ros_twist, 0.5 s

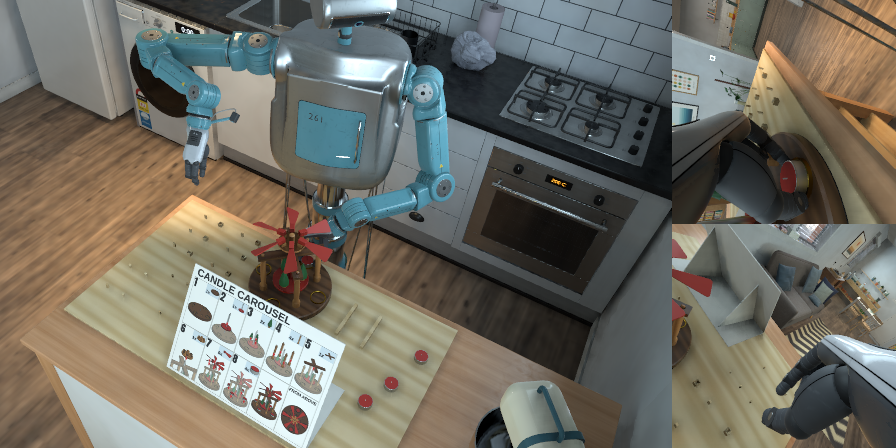R 367 -300 1202, -1 -1 -100, 100 0 -1, 10, tips 15 29 125, 15 65 125, 7 44 74. L 344 12 945, 46 -9 -88, 16 99 -2, 21, tips 14 -22 124, 16 -70 125, 7 -45 63. Base. Camera 1481 278 2264, -70 -12 -70, -24 97 8

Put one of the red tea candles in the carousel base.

right_twist: {linear: {x: 0.000, y: 0.000, z: 0.000}, angular: {x: 0.00, y: 0.00, z: 0.00}}
right_gripper: {position: 0.010}
right_thumb: {thumb_x: 0.000, thumb_y: 0.000, thumb_z: 0.000}
right_index: {index_x: 0.000, index_y: 0.000, index_z: 0.000}
right_middle: {middle_x: 0.000, middle_y: 0.000, middle_z: 0.000}
left_twist: {linear: {x: 0.000, y: 0.000, z: 0.000}, angular: {x: 0.00, y: 0.00, z: 0.00}}
left_gripper: {position: 0.025}
left_thumb: {thumb_x: -0.003, thumb_y: 0.022, thumb_z: 0.001}
left_index: {index_x: -0.002, index_y: -0.021, index_z: 0.003}
left_middle: {middle_x: 0.000, middle_y: 0.000, middle_z: 0.000}
cmd_vel: {linear: {x: 0.000, y: 0.000}, angular: {z: 0.000}}
